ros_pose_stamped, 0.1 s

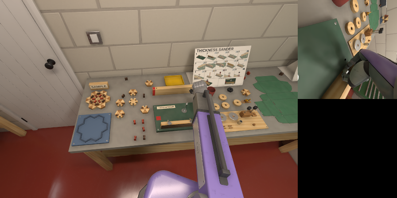R 556 13 46, -59 1 -81, 39 -87 -30, 0, tips 15 34 121, 16 61 122, 7 34 82, -8 31 75, -17 31 65. Base. Camera 27 196 829, 57 20 -80, 33 -94 0
pose: {position: {x: 0.5556, y: 0.0131, z: 0.0460}, orientation: {x: -0.920, y: -0.242, z: 0.297, w: 0.085}}
gripper: {position: 0.0000}
thumb: {thumb_x: 0.0150, thumb_y: 0.0339, thumb_z: 0.1209}
index: {index_x: 0.0161, index_y: 0.0608, index_z: 0.1220}
middle: {middle_x: 0.0066, middle_y: 0.0341, middle_z: 0.0823}
ring: {ring_x: -0.0083, ring_y: 0.0306, ring_z: 0.0749}
little: {little_x: -0.0166, little_y: 0.0311, little_z: 0.0655}
base: {forward: 0.0000, left: 0.0000, turn_left: 0.000}

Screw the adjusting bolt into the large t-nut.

pose: {position: {x: 0.5539, y: 0.0163, z: 0.0455}, orientation: {x: -0.947, y: -0.178, z: 0.214, w: -0.159}}
thumb: {thumb_x: 0.0170, thumb_y: 0.0477, thumb_z: 0.1170}
index: {index_x: 0.0179, index_y: 0.0490, index_z: 0.1190}
middle: {middle_x: 0.0066, middle_y: 0.0331, middle_z: 0.0783}
ring: {ring_x: -0.0083, ring_y: 0.0296, ring_z: 0.0709}
little: {little_x: -0.0156, little_y: 0.0301, little_z: 0.0615}
base: {forward: 0.0000, left: -0.0002, turn_left: 0.000}
